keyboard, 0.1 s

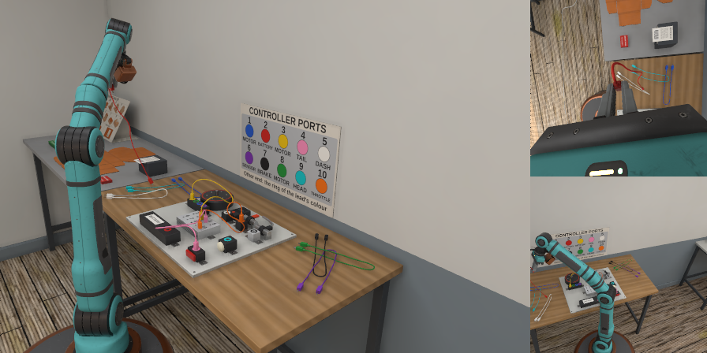R -619 218 1702, -30 92 27, 67 0 74, 12. Base. Camera 725, 1 33 94, 100 -3 0

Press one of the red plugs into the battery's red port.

> x12
